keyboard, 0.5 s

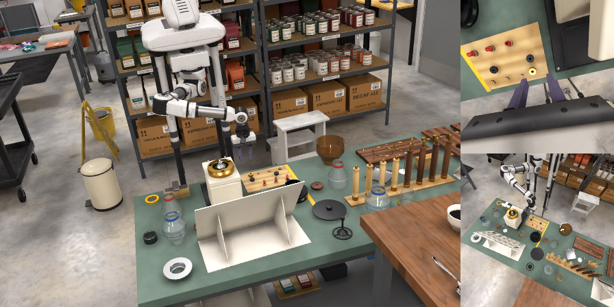R -44 979 1730, -1 100 1, -98 -1 -20, 38. Base. Camera 1117, -6 48 88, 99 12 0

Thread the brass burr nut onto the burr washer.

> d13 f66 w22 q1
